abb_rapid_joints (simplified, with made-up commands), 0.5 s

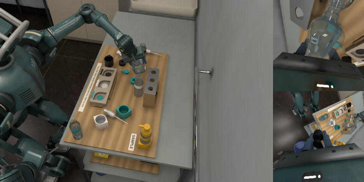R joints 128 70 -96 82 -38 115 -136, 370 -350 325, -15 59 -79, 23 80 56, 29. L joints 114 47 -111 91 -100 86 -31, 562 329 144, 30 33 -90, -90 -21 -38, 61. Torso joints 262. Base. Camera 684 -565 1004, -9 63 -78, 98 18 3
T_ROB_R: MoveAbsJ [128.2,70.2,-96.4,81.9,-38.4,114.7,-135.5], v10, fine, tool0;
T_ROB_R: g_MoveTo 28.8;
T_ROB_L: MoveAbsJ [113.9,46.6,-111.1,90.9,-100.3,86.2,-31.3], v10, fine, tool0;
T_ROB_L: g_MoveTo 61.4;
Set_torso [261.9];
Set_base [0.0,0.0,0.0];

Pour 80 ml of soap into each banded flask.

T_ROB_R: g_MoveTo 0.0;
T_ROB_L: MoveAbsJ [114.3,45.6,-111.5,90.6,-100.7,87.8,-31.4], v10, fine, tool0;
T_ROB_L: g_MoveTo 51.3;
Set_base [0.0,0.2,0.0];
